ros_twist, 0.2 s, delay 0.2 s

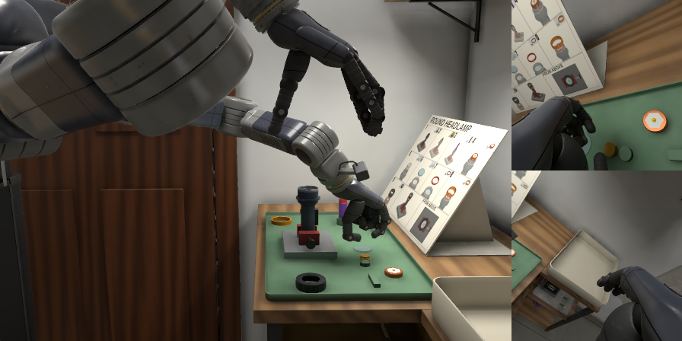R 433 -131 316, 0 0 -100, 100 0 0, 96, tips 15 -12 123, 21 106 124, 4 106 125, -13 107 122, -28 104 102. L 566 198 46, 0 0 -100, -89 -46 0, 16, tips 17 -25 106, 17 -69 107, 6 -44 75, -10 -40 66, -21 -39 60. Base. Camera 357 -712 372, -1 98 -19, 100 1 -2

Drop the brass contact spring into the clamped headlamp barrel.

right_twist: {linear: {x: 0.000, y: 0.000, z: 0.000}, angular: {x: 0.00, y: 0.00, z: 0.00}}
right_gripper: {position: 0.096}
right_thumb: {thumb_x: 0.000, thumb_y: 0.000, thumb_z: 0.000}
right_index: {index_x: 0.000, index_y: 0.000, index_z: 0.000}
right_middle: {middle_x: 0.000, middle_y: 0.000, middle_z: 0.000}
right_ring: {ring_x: 0.000, ring_y: 0.000, ring_z: 0.000}
right_little: {little_x: 0.000, little_y: 0.000, little_z: 0.000}
left_twist: {linear: {x: 0.002, y: -0.002, z: -0.074}, angular: {x: 0.00, y: 0.00, z: 0.00}}
left_gripper: {position: 0.016}
left_thumb: {thumb_x: 0.000, thumb_y: 0.000, thumb_z: 0.000}
left_index: {index_x: 0.000, index_y: 0.000, index_z: 0.000}
left_middle: {middle_x: 0.000, middle_y: 0.000, middle_z: 0.000}
left_ring: {ring_x: 0.000, ring_y: 0.000, ring_z: 0.000}
left_little: {little_x: 0.000, little_y: 0.000, little_z: 0.000}
cmd_vel: {linear: {x: 0.000, y: 0.000}, angular: {z: 0.00}}
